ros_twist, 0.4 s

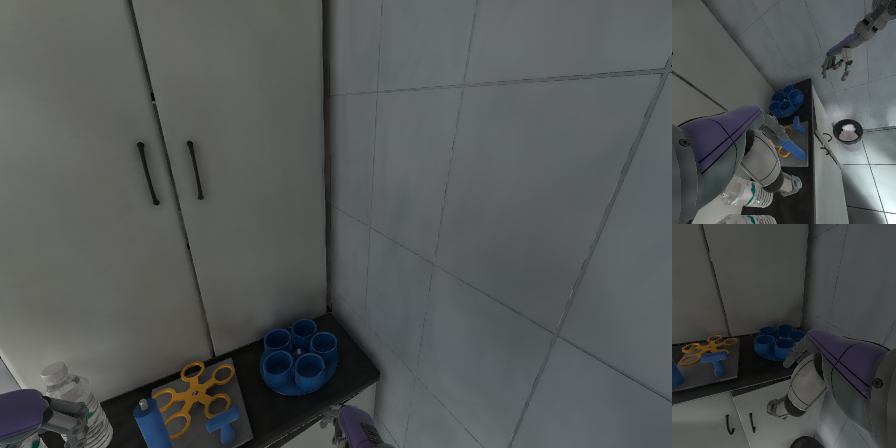R 383 23 926, 15 57 -81, 99 -5 14, 38, tips 15 10 124, 15 83 125, 6 44 74, -10 40 66. L 280 364 1067, -1 0 -100, -85 52 0, 58, tips 15 -10 124, 24 -83 125, 6 -84 125, -10 -40 66. Base. Head 0 23. Camera 98 2 1472, 92 0 -39, 0 -100 0

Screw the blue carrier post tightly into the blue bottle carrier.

right_twist: {linear: {x: 0.000, y: 0.000, z: 0.000}, angular: {x: 0.00, y: 0.00, z: 0.00}}
right_gripper: {position: 0.039}
right_thumb: {thumb_x: 0.000, thumb_y: 0.000, thumb_z: 0.000}
right_index: {index_x: 0.000, index_y: 0.000, index_z: 0.000}
right_middle: {middle_x: 0.000, middle_y: 0.000, middle_z: 0.000}
right_ring: {ring_x: 0.000, ring_y: 0.000, ring_z: 0.000}
left_twist: {linear: {x: 0.000, y: 0.000, z: 0.000}, angular: {x: 0.00, y: 0.00, z: 0.00}}
left_gripper: {position: 0.059}
left_thumb: {thumb_x: 0.000, thumb_y: 0.000, thumb_z: 0.000}
left_index: {index_x: 0.000, index_y: 0.000, index_z: 0.000}
left_middle: {middle_x: 0.000, middle_y: 0.000, middle_z: 0.000}
left_ring: {ring_x: 0.000, ring_y: 0.000, ring_z: 0.000}
cmd_vel: {linear: {x: 0.178, y: 0.000}, angular: {z: -0.221}}
head: {pan: 0.00, tilt: 0.00}
